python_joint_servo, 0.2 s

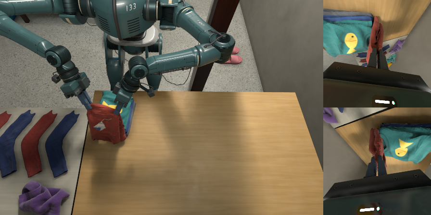R joints 122 40 -119 119 -99 45 -6, 483 -80 178, 48 35 -80, -87 8 -49, 6. L joints 100 38 -94 111 -101 58 -22, 498 37 178, 42 -42 -80, 87 -7 49, 5. Torso joints 330. Base. Camera 799 219 859, -43 -1 -90, -7 100 2
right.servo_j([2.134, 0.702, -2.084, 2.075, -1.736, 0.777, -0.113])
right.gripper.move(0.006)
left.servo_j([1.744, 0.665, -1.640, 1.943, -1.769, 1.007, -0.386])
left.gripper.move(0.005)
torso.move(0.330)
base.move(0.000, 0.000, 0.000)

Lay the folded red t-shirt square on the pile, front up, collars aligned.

right.servo_j([2.139, 0.711, -2.082, 2.107, -1.749, 0.787, -0.085])
right.gripper.move(0.005)
left.servo_j([1.746, 0.673, -1.639, 1.971, -1.771, 1.020, -0.356])
left.gripper.move(0.000)
